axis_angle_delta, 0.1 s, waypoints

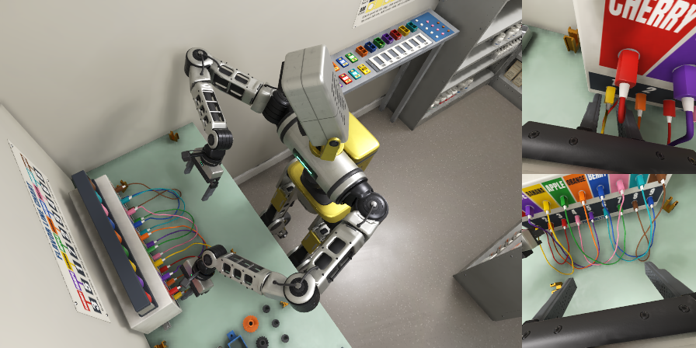R 396 -190 222, 50 0 -87, 0 -100 0, 110. L 606 55 66, 65 0 -76, 0 -100 0, 25. Base. Camera 561 346 1277, -31 -37 -88, -83 56 5

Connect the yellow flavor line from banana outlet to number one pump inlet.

right position: 0.0 0.0 0.0; rotation: 0.30 0.07 -0.95 0.5
left position: -0.7 0.0 0.9; rotation: 0.10 0.53 0.84 0.4
base: 0.0 0.0 0.0
